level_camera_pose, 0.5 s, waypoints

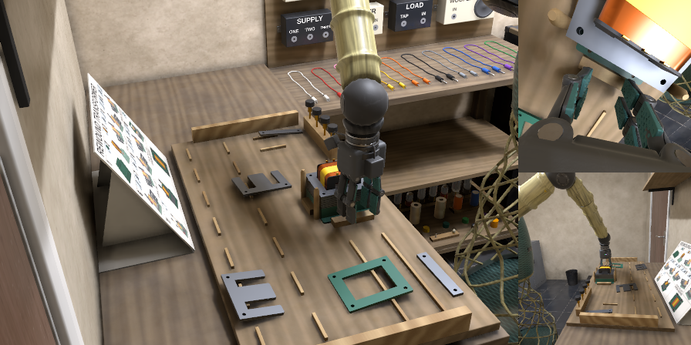R 169 662 974, -1 100 0, 87 1 49, 47. Camera 728, -3 51 86, 100 5 0
R542666493499600500587501549047

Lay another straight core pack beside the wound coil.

R548665487500600500536500593030
